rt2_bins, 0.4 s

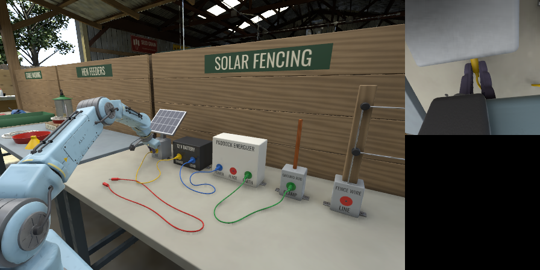R 731 365 60, 42 12 -90, 0 -99 -14, 11. Base. Camera 12 -487 427, 79 55 -25, 57 -82 0

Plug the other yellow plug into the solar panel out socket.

0 136 128 128 128 128 128 255 128 128 128
